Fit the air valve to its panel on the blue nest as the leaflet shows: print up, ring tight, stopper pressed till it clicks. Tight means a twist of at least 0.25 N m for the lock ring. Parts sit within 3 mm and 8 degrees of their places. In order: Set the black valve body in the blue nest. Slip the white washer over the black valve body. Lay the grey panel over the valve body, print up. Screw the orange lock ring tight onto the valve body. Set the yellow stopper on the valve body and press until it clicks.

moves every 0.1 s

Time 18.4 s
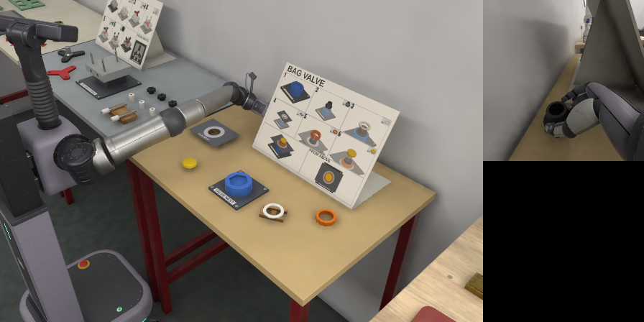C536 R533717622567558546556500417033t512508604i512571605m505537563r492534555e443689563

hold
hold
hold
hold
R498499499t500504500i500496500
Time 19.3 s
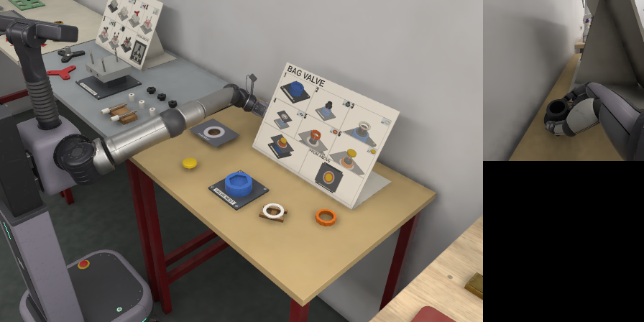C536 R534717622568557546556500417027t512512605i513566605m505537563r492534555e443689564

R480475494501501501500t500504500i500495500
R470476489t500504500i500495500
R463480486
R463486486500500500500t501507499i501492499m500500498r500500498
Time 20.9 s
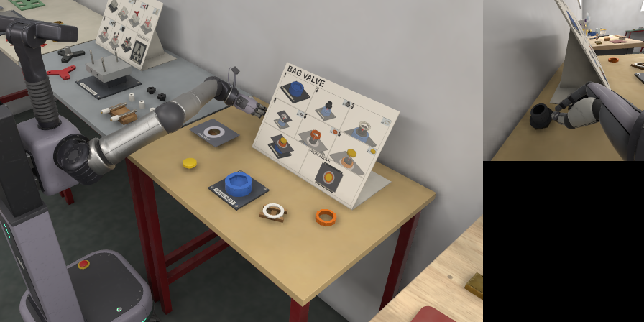C536 R518708617568557546555501417000t513530604i514545606m505537562r491534555e445675549

R510500504t500486500i499518500
R520501507t500478500i499527500
R526501509499499500500t500479500i499525500
R525501508
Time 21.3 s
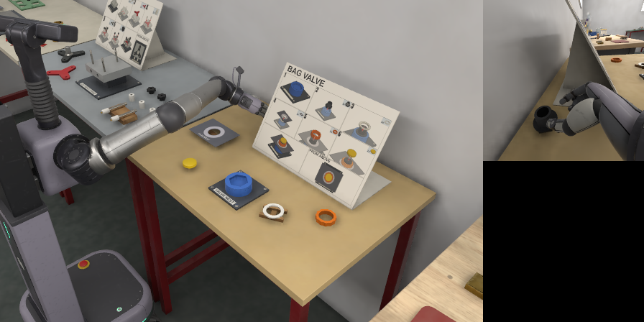C536 R522708618568557545555501417023t513515605i513564606m505537562r491534555e445678552

R517500505i500506499
hold
hold
hold
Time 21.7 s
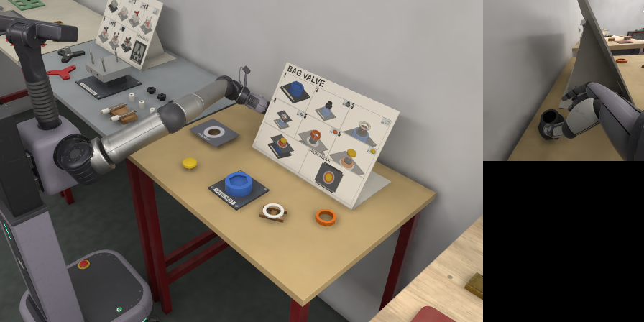C536 R528709619568558545556500417037t513505605i513573605m505537562r491534555e444680556

hold
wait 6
R503505503t500501500i500498500
R507512506t500506500i500494500m500500499r500500499
R509518509500500499500t500503500i500497500m499500500r501500500
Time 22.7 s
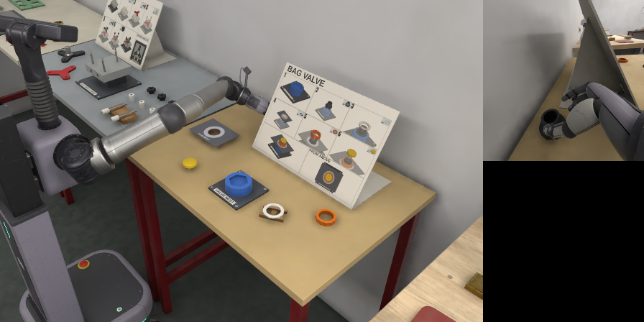C536 R528710620568558546556500417037t513505605i513572605m505537562r491534555e444682557

R510520509t500504500i500496500m500500499r500500499
R508519508t500499500i500501500m500500501r500500501
R505516505t500499500
R502510503t500499500
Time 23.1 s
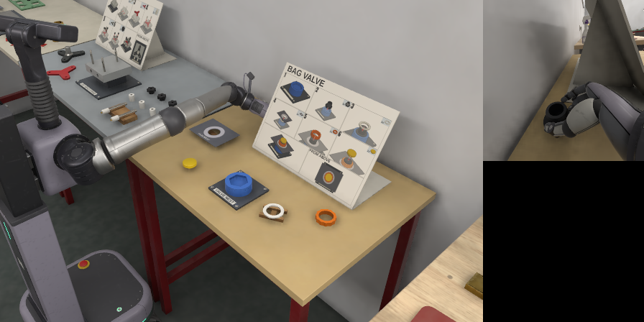C536 R532717623568557546556500417032t513508605i513570605m505537563r492534555e444687562

hold
hold
hold
hold
R499499500t500505500i500494500
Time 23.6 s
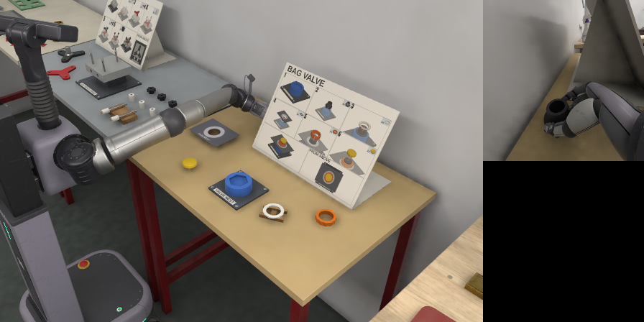C536 R532718623568557546556500417033t513508605i513570605m505537563r492534556e443688563

hold
Rt500505500
Rt500504500i500495500
Rt500504500
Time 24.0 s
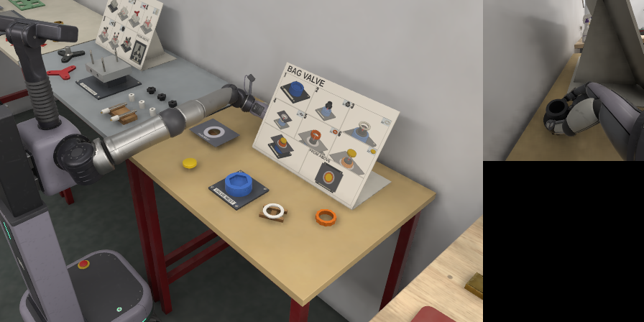C536 R532718623568557546556500417025t513513605i513564605m505537563r492534556e443688563

Rt500504500i500496500
Rt500502500i500498500m500500499
Rt500506499i500494499m500500498r500500498
Rt500508499i501492499m500500497
Rm500500497r500500497
R498495500t500509499i501490499m500500497
R496490500m500500497r500500498
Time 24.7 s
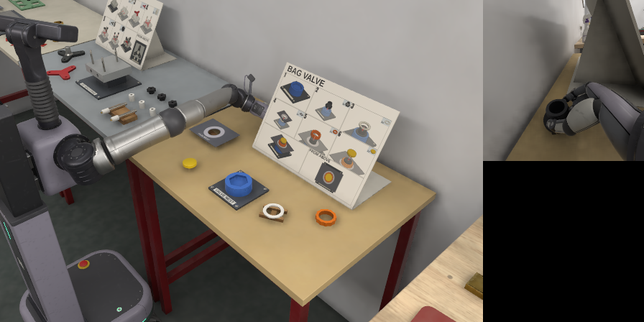C536 R532718623568557546556500417022t512515605i513562606m505537559r492534553e443688563

R491482498r500500498
R484476496t501509498i501491498m500500497r500500498
R476475492
R466478488m500500498r500500498
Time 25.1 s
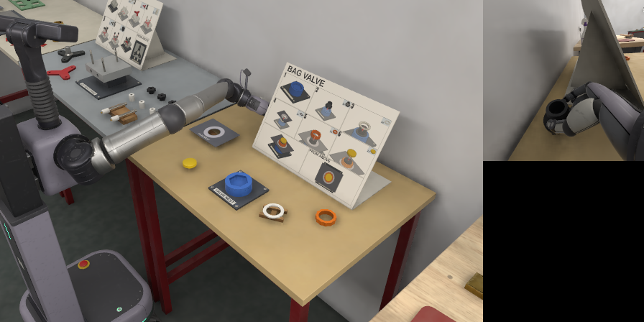C536 R528711622568557546556500417022t512515604i513562605m505537556r492534551e444683559

R463483486m500500498r500500498
R465488486
R473492489m500501498r500501498
hold
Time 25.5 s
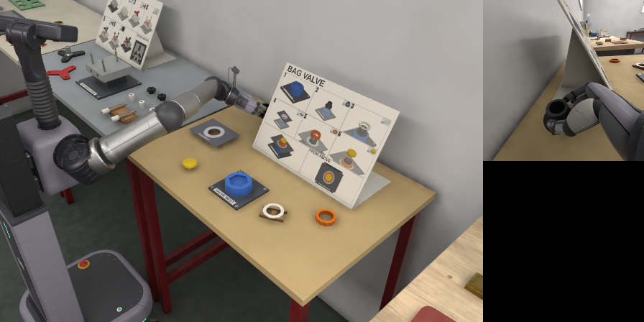C536 R518708617568557546556499417022t512515604i513562605m505537553r492535548e445675550

R491497497
R496498499
Rr500501499
hold
hold
